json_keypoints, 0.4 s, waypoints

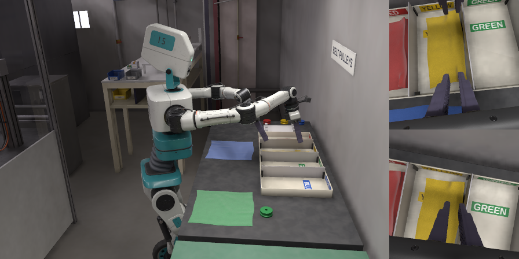R 673 -224 118, 25 -7 -97, -31 -95 -2, 18. L 514 -154 121, 42 -14 -90, -32 -95 0, 18. Base. Camera -165 -1775 844, 17 92 -36, 98 -20 -5
{"right": {"points": [642.6, -216.1, 233.8, 678.8, -206.0, 118.3, 666.9, -242.2, 117.7]}, "left": {"points": [463.2, -136.3, 228.1, 507.7, -171.7, 120.7, 519.8, -135.6, 120.5]}, "base": [0.0, 0.0, 0.000]}

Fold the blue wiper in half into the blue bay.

{"right": {"points": [587.2, -223.9, 232.5, 621.3, -202.5, 117.3, 618.2, -246.5, 116.7]}, "left": {"points": [437.0, -79.2, 229.0, 481.4, -104.9, 118.5, 485.5, -63.1, 118.4]}}
